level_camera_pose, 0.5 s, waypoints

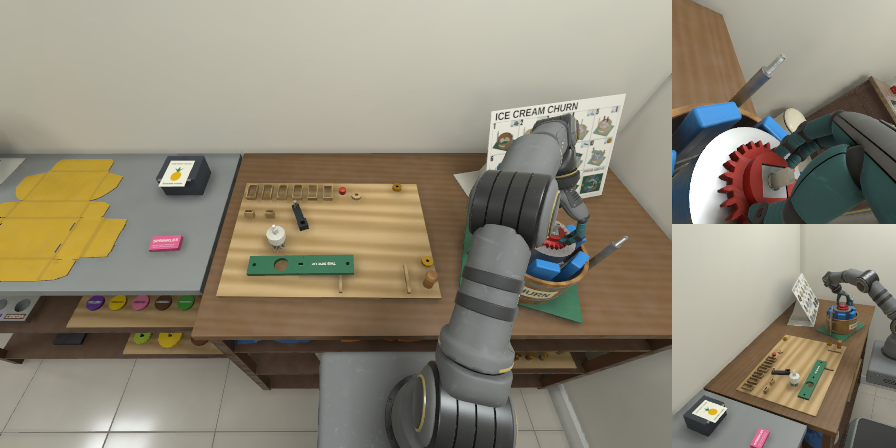R 479 525 394, -1 100 -1, 57 0 -82, 41, tips 13 13 105, 20 67 105, 5 67 105. Base. Head 0 52. Camera 1543, 0 79 61, 100 0 0
R620631349499600499557500418041t500500500i500500500m500500500 B500500500 E500500

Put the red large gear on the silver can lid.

R620632349499600499557499418066t500485500i500514500m500513500 E499500
